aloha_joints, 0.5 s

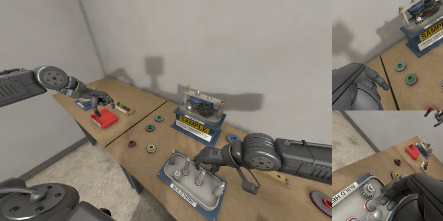R joints 105 43 -112 130 91 -37 -1, 361 -22 146, 1 0 -100, 8 100 0, 23, tips 12 21 105, 20 57 105, 5 57 105, -9 35 47, -18 34 43. L joints 48 115 -43 117 116 -52 1, 385 426 272, -2 -15 -99, -99 15 0, 36, tips 13 -5 105, 13 -71 105, 5 -37 63, -9 -34 55, -18 -33 50. Torso joints 769. Base. Camera 132 35 572, 73 30 -62, 39 -92 0
[0.843, 2.008, -0.748, 2.049, 2.033, -0.916, 0.010, 0.45, 0.013, -0.005, 0.105, 0.013, -0.071, 0.105, 0.005, -0.037, 0.063, -0.009, -0.034, 0.055, -0.018, -0.033, 0.050, 1.830, 0.744, -1.950, 2.262, 1.595, -0.648, -0.017, 0.29, 0.012, 0.021, 0.105, 0.020, 0.057, 0.105, 0.005, 0.057, 0.105, -0.009, 0.035, 0.047, -0.018, 0.034, 0.043, 0.769, 0.000, 0.000, 0.000]

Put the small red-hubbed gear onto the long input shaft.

[0.811, 1.722, -1.129, 1.851, 2.186, -0.716, -0.436, 0.42, 0.013, -0.007, 0.105, 0.012, -0.071, 0.105, 0.005, -0.036, 0.063, -0.009, -0.034, 0.056, -0.018, -0.033, 0.050, 1.862, 1.033, -2.000, 2.338, 1.548, -0.694, 0.000, 0.38, 0.013, 0.017, 0.105, 0.020, 0.061, 0.105, 0.006, 0.061, 0.105, -0.009, 0.035, 0.054, -0.018, 0.034, 0.049, 0.769, 0.000, 0.000, 0.000]
